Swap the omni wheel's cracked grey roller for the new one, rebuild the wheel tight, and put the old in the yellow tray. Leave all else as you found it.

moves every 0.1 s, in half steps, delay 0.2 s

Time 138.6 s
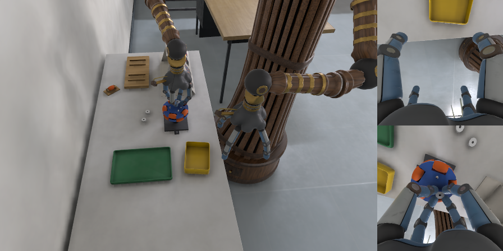C548 R491715481500600499540501592022t500480677i520501678m500521678r479500678e465609576 L557698409500600500428500569196t500610679i610500679m500390679r390500679e658636434

R503498501500598500500r501500500
R501500504500598500500t500499501i502500500m500501500r500500501
R501500504500598500500t500498501i503500500m500502501r499500501
R501500502500598500500t500498501m500503501r498500501
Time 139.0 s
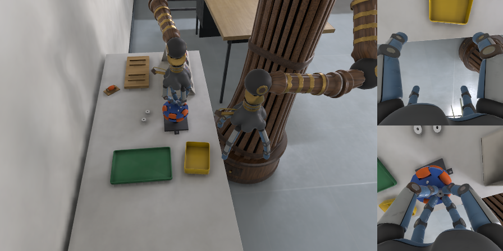C548 R491714481500600500595500531021t500480677i520501678m500520678r479500678e472621582 L557698409500600500428500569196t500610679i610500679m500390679r390500679e658636434

R501500502501598502500t500498501e536544506
R503500501501598502500
R503500501500598500500
R501500504500598500500
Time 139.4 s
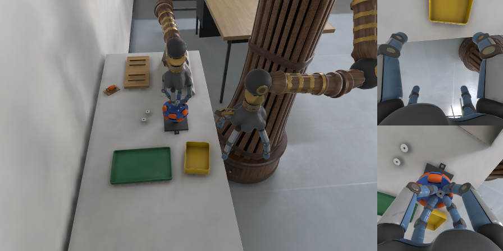C548 R491714481500600500590500456026t500477679i523501678m500523679r477500679e480632585 L557698409500600500428500569196t500610679i610500679m500390679r390500679e658635434

R501498502501598502500e545544500
R503498501501598502500
R503500501500598500500
R501500502498598501500e551538494
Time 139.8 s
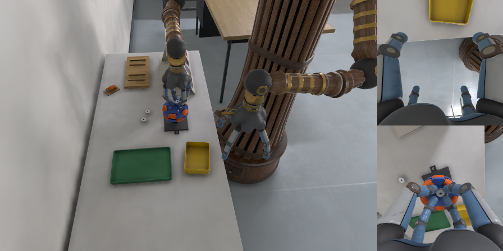C548 R491714481500600500534500406026t500477679i523501678m500523679r477500679e491643586 L557698409500600500428500569196t500610679i610500679m500390679r390500679e658635434

R501500502501598502500
R501500504501598502500
R501500504500598500500e551530488
R501500502498598501500
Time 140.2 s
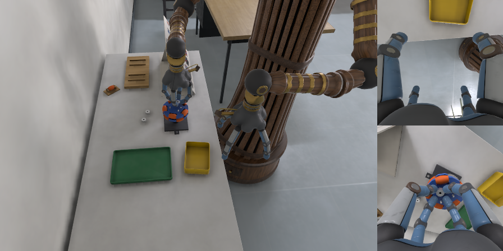C548 R491714481500600500459500409026t500477679i523501678m500523679r477500679e504652585 L557698409500600500428500569196t500610679i610500679m500390679r390500679e658635434

R501504502501598502500
R503508501501594502500t500503500i498499500m500498500r502500500e539518484
R501506502501578502500t500505500i496499500m500496500r505500500e526512488
R501504502499558503500t500505500m500495500
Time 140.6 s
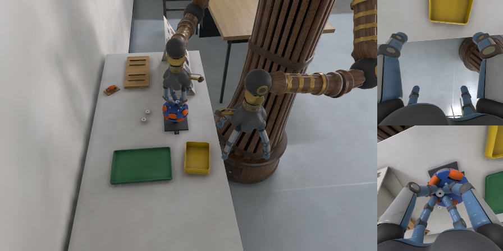C548 R492715481501600500407501463026t500477679i523501678m500523679r477500679e515658582 L557698409500600500428500569196t500610679i610500679m500390679r390500679e658635434

R501502502498532501500t500501500i499500500m500499500r501500500
Rt500506496i493501496m500493496r508499495
Rt500511493i485501491m500484490r516499490
Rt500515491i480501488m500479487r521499487
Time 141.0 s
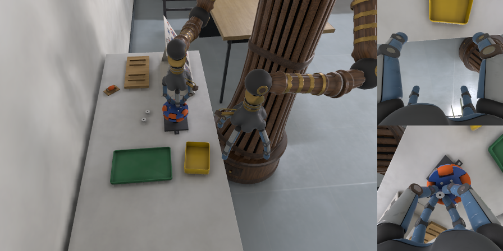C548 R492716481500600499400500499021t500480680i520500679m500521679r479500679e518660581 L557698409500600500428500569196t500610679i610500679m500390679r390500679e658635434

R499498503501492502500r520500488
R499496503501456502500m499481489
R499496503500420500500i482501490e458480507
R499496503500404500500
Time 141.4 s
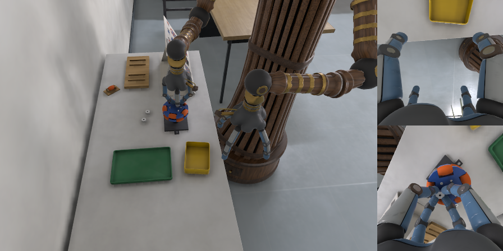C548 R492716481500600500400500491018t500482678i518500677m501519677r481500678e517659582 L557698408500600500428500569196t500610679i610500679m500390679r390500679e658635434

R499496503500400500500e445472507
R499496503500400500500
R499496503499400498500e440466505
R499496503499400498500
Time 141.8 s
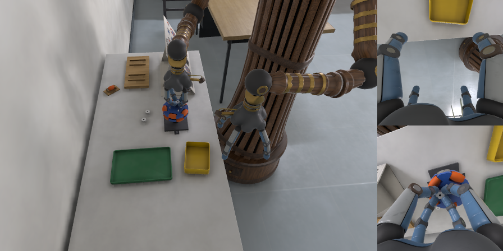C548 R492716481499600500432499427017t500482678i518499677m501519677r481501678e507654584 L557698408500600500428500569196t500610679i610500679m500390679r390500679e658635434

R499496503500402500500e438458500
R499496503500402500500
R498496501500400500500
R500496500500400500500
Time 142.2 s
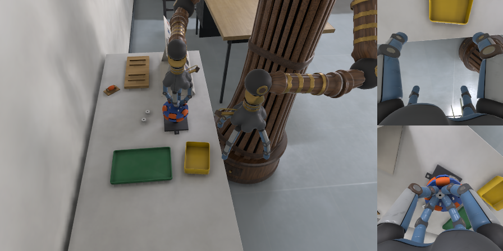C548 R492716481499600500492500400017t500482678i518499677m501519677r481501678e497648586 L557698409500600500428500569196t500610679i610500679m500390679r390500679e658635434

R501496502500400500500i482502489m497481489r518498489e445446489
R501498502500400500500
R499498503500402500500
R499496503501402497500
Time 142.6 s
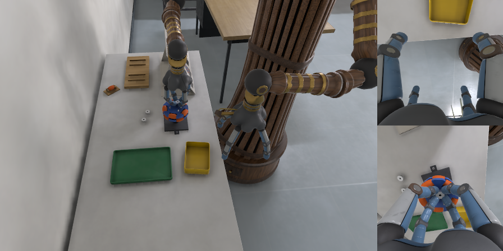C548 R492716481499600500571500429017t500482678i519500677m501519677r482501677e482635585 L557698409500600500428500569196t500610679i610500679m500390679r390500679e658635434

R500496500502400499500
R500498500500400500500
R501496502499402498500e463446480
R501496502499402498500
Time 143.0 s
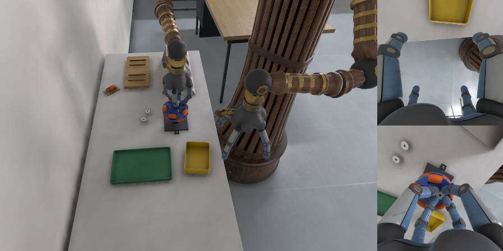C548 R492716481499600500600501499017t500482678i518500677m500519677r481501677e474624582 L557698409500600500428500569196t500610679i610500679m500390679r390500679e658635434

R501498502500402500500
R501498502500402500500
R501498502500404500500
R501498502500420500500
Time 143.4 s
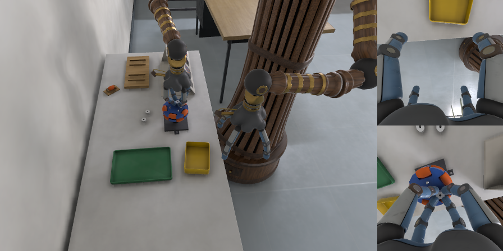C548 R492716481499600500573501568017t500482678i518500677m500519677r481501677e467613577 L557698409500600500428500569196t500610679i610500679m500390679r390500679e658636434

R499498503500442500500
R501498502499470498500
hold
R501498502500500500500
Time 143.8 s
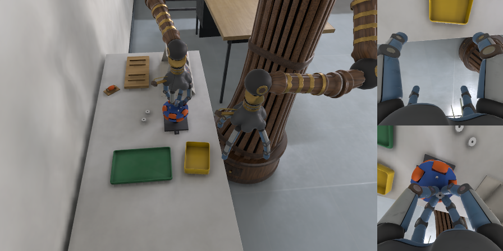C548 R492716481499600500527500596017t500482678i518500677m500519677r481501677e464607574 L557698408500600500428500569196t500610679i610500679m500390679r390500679e658636434

hold
R501496502
R501488502e497490497
R499478503500502500500e494484496
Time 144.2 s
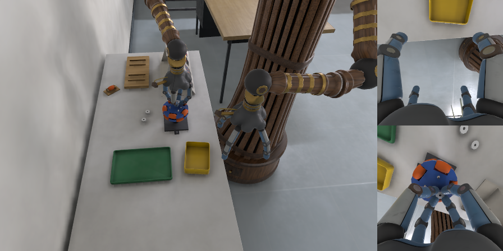C548 R492716481500600500526500597017t500482678i518500677m500519677r481501677e465607574 L557698409500600500428500569196t500610679i610500679m500390679r390500679e658636434

R489472506500512500500i482502490r519497489
R474472510500526500500
R444482516500550500500
R418496522499574498500
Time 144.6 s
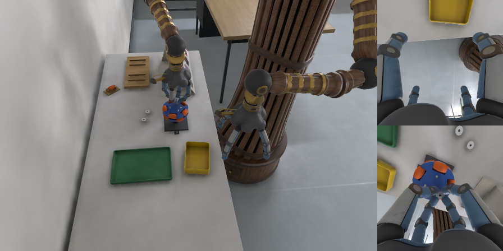C548 R488710481499600500536500593017t500482678i518500677m500519677r482500677e463604577 L557698408500600500428500569196t500610679i610500679m500390679r390500679e658635434

R406504524499586498500
R405506525500590500500
R402504523501590502500e506518523
R404502523501590502500e506516517
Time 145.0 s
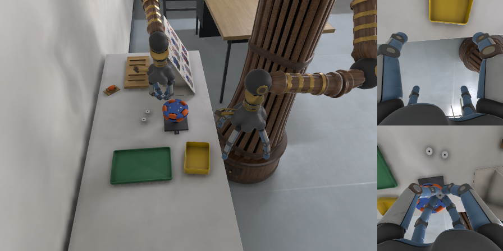C548 R469711486501600500584500554017t500482678i518500677m500519677r482500677e464609587 L557698409500600500428500569196t500610679i610500679m500390679r390500679e658635434

R406502522501590502500e509518512
R412508522499590503500e510520505
R424522520499590503500e516524496
R442536515500590500500e520532486
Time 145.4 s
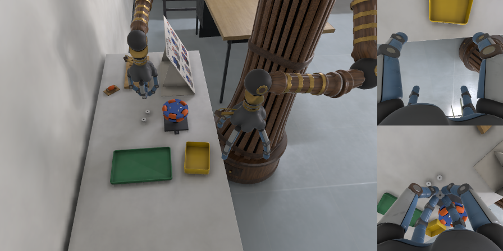C548 R447712491500600500599500486017t500482678i518500677m500519677r482500677e465613591 L557698409500600500428500569196t500610679i610500679m500390679r390500679e658636434

R463556509501588502500e528542477
R481570505501588502500e535548472
R494576502499584503500e538546469
R503576501500576504500e537542467
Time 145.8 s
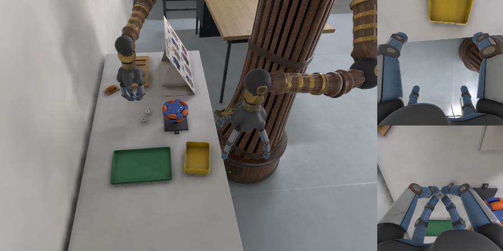C548 R438722493501600500573499432017t500482678i518500677m500519677r482500677e469619589 L557698409500600500428500569196t500610679i610500679m500390679r390500679e658636434

R504562500500556504500
R504546500499534503500
R502534499499516503500
R504528500
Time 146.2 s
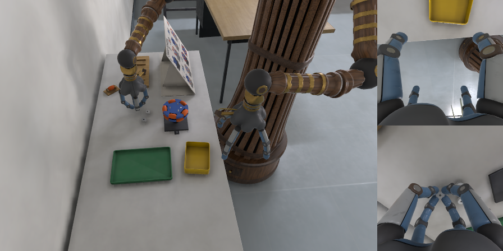C548 R437738494500600500528500404017t500482678i518500677m500519677r482500677e478629583 L557698409500600500428500569196t500610679i610500679m500390679r390500679e658635434

R503514501
R503502501500500500500r518499490
R501498502500500500500
hold
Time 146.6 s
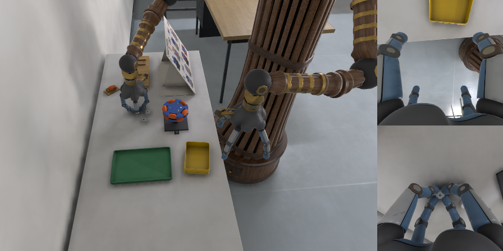C548 R437742494500600500526500403017t500482678i518500677m500519677r482500677e479631581 L557698409500600500428500569196t500610679i610500679m500390679r390500679e658635434

Rt500510494i487502492m499486492r514499492
R503496501t500503499i495501498m500495498r505500498
Rt500499500i501500500m500501500r499500500
Rt500499500i501500500r499500500
Rt500498499i501500499m500501499r498500499
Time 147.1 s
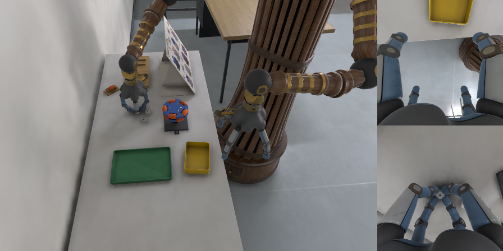C548 R437742493500600500526500403018t500481678i519500677m500519678r481500678e479631581 L557698409500600500428500569196t500610679i610500679m500390679r390500679e658635434

Rt500498499i502500499m500502499r498500499
Rt500496500i504500500m500504500r496500500
hold
Rt500497501i503500501r497500501
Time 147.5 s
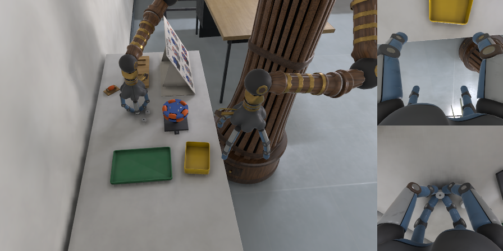C548 R437742493500600500526500403024t500478678i521500677m500521677r478500677e479631581 L557698409500600500428500569196t500610679i610500679m500390679r390500679e658635434

Rt500498501i502500501m500502501r498500501
Rt500498501i502500501r498500501
Ri502500501m500502501
Rt500499500
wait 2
Li502500499r498500499
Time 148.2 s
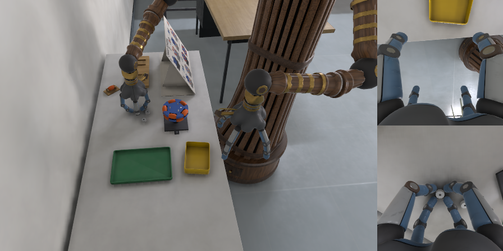C548 R437742493500600500526500403033t500474679i526500679m501526679r474500679e479631581 L557698409500600500428500569196t500610679i610500679m500390679r390500679e658635434

Li512500495r488500495
Li521500490r479500490
Li525500486r475500486
Li518500489r482500489
Li514500490r486500490
Li510500492r490500492
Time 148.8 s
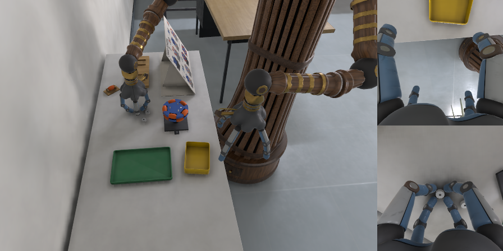C548 R437742493500600500526500403033t500474679i526500679m501526679r474500679e479631581 L557698409500600500428500569196t500610679i635500666m500390679r365500666e658635434

Li508500494r492500494
hold
R501490502 L495500508500506500500t500498500i501500499m500503501r499500499
R501472502 L484502519500516500500t500493502i497500503m500511503r504500503
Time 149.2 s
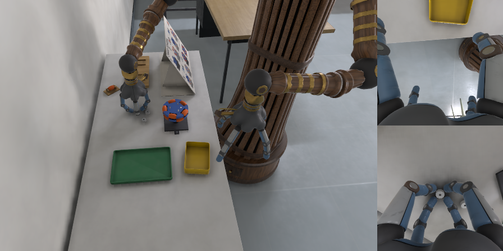C548 R437742493500600500526500403033t500474679i526500679m501526679r474500679e479631581 L557698409500600500428500569196t500610679i646500657m500390679r354500657e658635434

R501452502 L464504537500530500500t500496500i500500499m500504500r500500499
R501434504e479478518 L444506557500546500500t500487503i498500502m500520504r501500501e451484482
R501416504e474472522 L429508573498560501500t500501499i501500499m500497498r497500498e437478479
R499398509e474468527 L417510582498570501500t500500499m500500498e422476480
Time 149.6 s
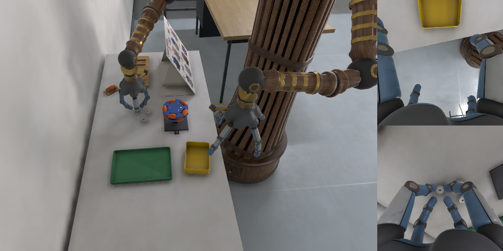C548 R437732493499600499526500403033t500474679i526500679m501526679r474500679e476628586 L549699416501600500446500584183t500602680i643500660m500400681r356500658e652634432

R491402529499502498500e474470539 L413510588501572502500t500502498m500496497e411474484
R480422561501506497500 L411510588503572501500t500497499e405474490
R469450588501510497500 L411512588501574502500t500494499i502500498m500504499e401474496
R461476602499510498500 L412512590501574502500t500494500m500504500e397474504
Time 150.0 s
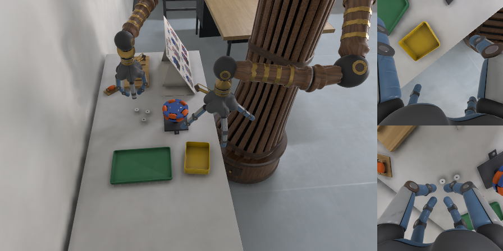C548 R435712500499600499524500403033t500474679i526500679m501526679r474500679e471622598 L529702435501600500498500600181t500601679i644500659m500401679r354500657e633628428

R459492609502510499500 L413510588501574502500t500491500m500509500e396472513
R460498611502510499500 L413510588501574502500t500491500m500505500e393472522
R464496603502510499500 L414510585501572504500t500492500m500509500e393472529
R467496595502510499500 L414510585501572504500t500494500m500505500e394472537
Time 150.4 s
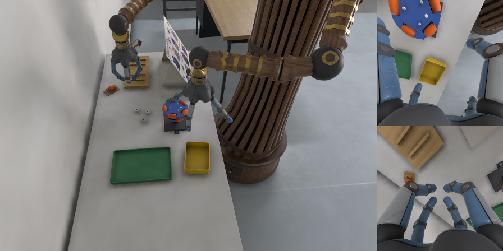C548 R425710524499600499516499401033t500474679i526500679m501526679r474500679e473622617 L509705455501600499554500584163t500591679i644500660m500408679r354500657e610622431

R473496578500508500500 L422510578501566502500t500495500m500505500e403476544
R480496556 L436510564501554502500t500494500m500505500e419480545
R490496531502502499500 L458518543501538504500t500501500m500505500
R500496511502502499500 L481528518501518504500t500501500m500505500
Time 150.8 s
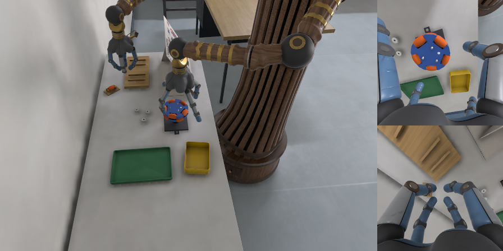C548 R419709541500600499511499401033t500474679i526500679m501526679r474500679e476622629 L492708472501600499588499547149t500583679i644500660m500414679r354500657e588616440

L499528503t500499500m500503500
L504512499t500497500i502500498m500507500
Lt500487500i499500501m500520499r504500503
L503498501500500500500t500499500i503500498m500499500r501500500
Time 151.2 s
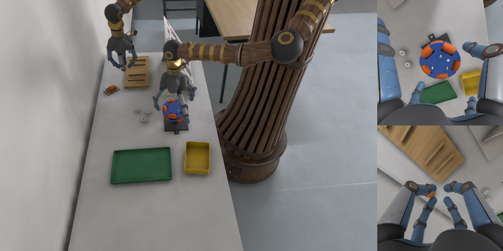C548 R418709543500600499510499400033t500474679i526500679m501526679r474500679e476621629 L489713475500600500592500540143t500582679i643500660m500420679r354500657e586617444

Li504500496r499500499
Li503500497
Li503500497
hold
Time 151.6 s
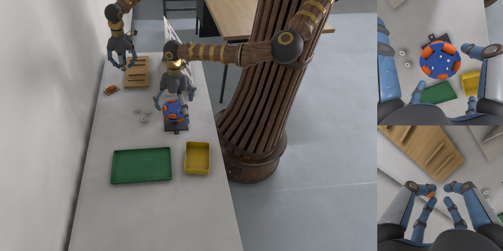C548 R418709543500600500510500400033t500474679i526500679m501526679r474500679e476621629 L489713475500600500592500540141t500581679i644500660m500420679r354500657e586617444

R506496498 L508496497
R506496498
hold
hold
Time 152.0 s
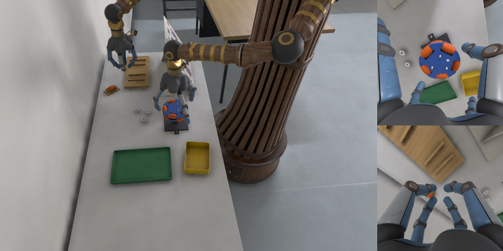C548 R419709542500600500510500400033t500474679i526500679m501526679r474500679e476621629 L489713474500600500592500540143t500581679i644500660m500419679r354500657e586617443

Rt500499500i501500500r499500500
Rt500490504i516500505m499510504r484500505
Rt500464508i548500509m499536508r452500509
Rt500442505i590500496m500564504r410500496
Rt500433496i590500483m500570496r410500483
Rt500452492i573500470m500551492r427500470
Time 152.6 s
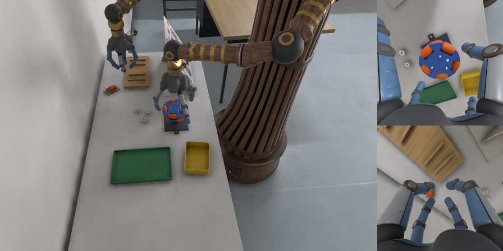C548 R419709542500600500510500400078t500450686i556500687m500547685r444500687e476621629 L489713474500600500592500540143t500581679i644500660m500419679r354500657e586617443

Rr465500480
Rt500491497r483500487
Rt500498499i506500495r493500494
Rt500499500
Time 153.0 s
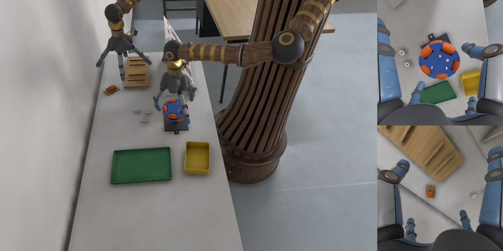C548 R419709542500600500510500400196t500392679i642500661m500608680r359500662e476621629 L489713474500600500592500540143t500581679i644500660m500419679r354500657e586617443

Rt500504500m500499500
Rt500512500m500493500 L503508501
R502498499t500512500m500488500 L501520502
Rt500510500m500489500 L501524502
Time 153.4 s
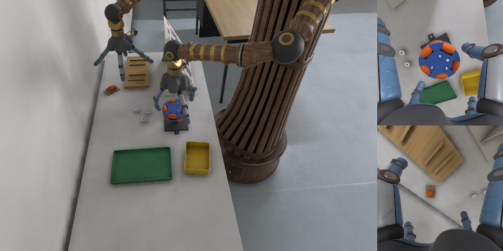C548 R419709542500600500510500400196t500393679i646500658m500609679r354500658e476621629 L489713474500600500592500540143t500581679i644500660m500419679r354500657e586618444

Rt500506500m500489500 L503524501
Rt500505500m500489500 L504524499
Rt500505500m500489500 L504522499e493502509
Rt500506500m500489500 L504512500
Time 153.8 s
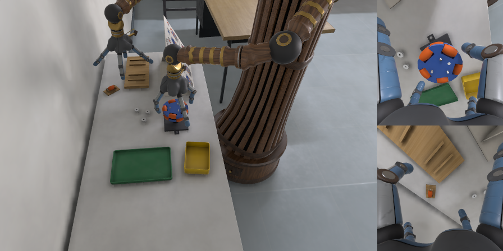C548 R418709542500600500510500400168t500406679i646500658m500594679r354500657e476621629 L489719475501600500592499540143t500581679i644500660m500419679r354500657e585620447

R503498501t500507500m500489500 L504502499
Rt500507500m500489500
Rt500508500m500489500
Rt500508500m500489500 L503498501
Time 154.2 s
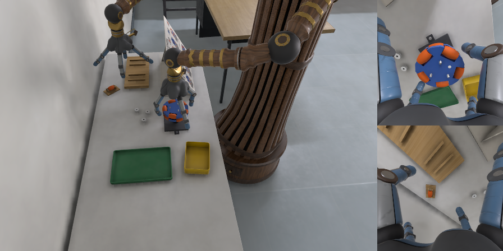C548 R418709542500600500510500400147t500414679i646500658m500580679r354500657e476622629 L489722475500600500592500540143t500581679i644500660m500419679r354500657e585620447

Rt500508500m500488500
Rt500508500m500488500 L503498501
Rt500508500m500488500 L503498501
Rt500508500m500488500
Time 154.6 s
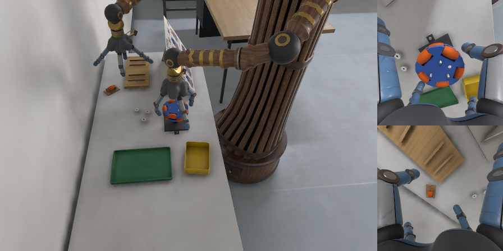C548 R418709542500600500510500400123t500424679i646500658m500567679r354500657e476622629 L489722475500600500592500540143t500581679i644500660m500419679r354500657e585620447

Rt500511500m500487500 L503498501
Rt500512500m500487498
Rt500512500m500487493
Rt500512500m500488489 Lt500494500i502500498m500505500
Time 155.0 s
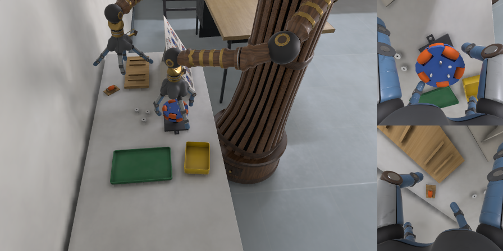C548 R418709542500600500510500400096t500436679i646500658m500552679r354500657e476622629 L489722475500600500592500540143t500581679i644500660m500419679r354500657e585620447

Rt500513500m500489487 Lt500489500m500510500
Rt500513495m500490490 Lt500488500m500512500
Rt500512489m500496494 Li503500497m500512500
Rt500511486m500496498 Lt500501500m500502500
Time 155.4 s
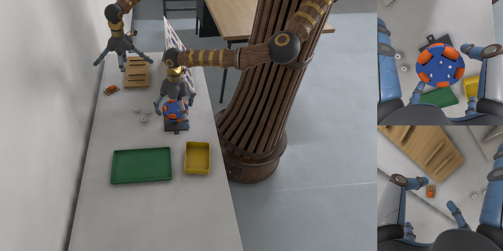C548 R418709542500600500510500400068t500450679i646500658m500537668r354500657e476622629 L489722475500600500592500540133t500576679i643500660m500423679r354500657e585620447

Rt500511489 Lt500491499i501500499m500516498r504500503
Rt500505500i499500501m500495498r501500501 Lt500477496i498500501m500535493r507500506
Rt500495506i500500499m500499500r500499500 Lt500463490i495500504m500552483r508500506
Rt500497501 Li494500505m500551483r508500506
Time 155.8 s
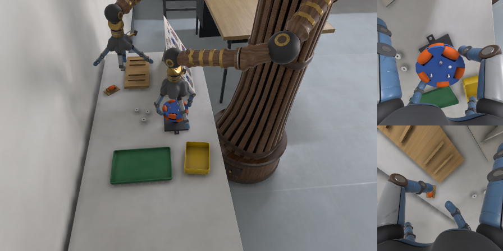C548 R418709542500600500510500400044t500467664i646500658m500531663r354500657e476622629 L489722475500600500592500540121t500571679i641500662m500431679r356500659e585620447

Rt500502495i501500499 Lt500460489i495500504m500554481r508500506
Rt500506494 Li496500503r508500505
Ri503500498m500495498r501501501 Lr508500505
Rt500499500i503500497m500501500r500501500 Li497500502m500555480r508500505
